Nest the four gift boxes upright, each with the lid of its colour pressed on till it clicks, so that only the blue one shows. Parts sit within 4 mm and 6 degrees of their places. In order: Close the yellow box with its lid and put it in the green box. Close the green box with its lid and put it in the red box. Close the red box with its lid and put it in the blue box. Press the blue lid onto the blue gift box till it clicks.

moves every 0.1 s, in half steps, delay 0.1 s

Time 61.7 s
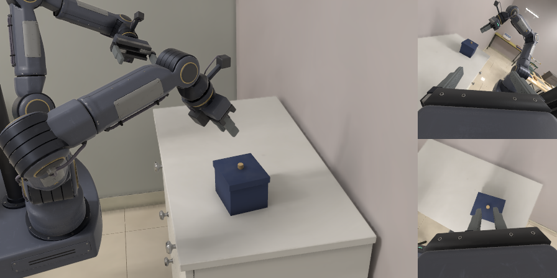C529 R508641509545581537565499424026e422607438 L445634603535523409418460458110e363585625

done
